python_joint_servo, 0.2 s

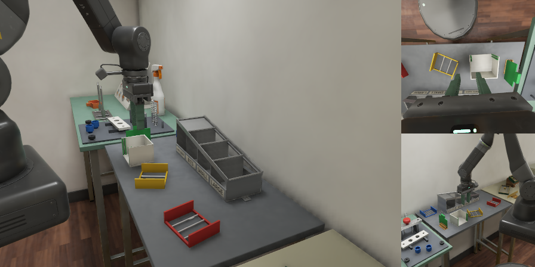R joints -20 35 111 -1 35 33, 429 61 136, -1 -1 -100, 23 97 -1, 36. Torso joints 463. Base. Camera 44 -622 381, 64 69 -34, 74 -67 1
arm.servo_j([-0.343, 0.616, 1.930, -0.010, 0.605, 0.582])
arm.gripper.move(0.036)
torso.move(0.463)
base.move(0.000, 0.000, 0.000)

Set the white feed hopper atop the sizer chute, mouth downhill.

arm.servo_j([-0.457, 0.697, 1.870, -0.001, 0.571, 0.710])
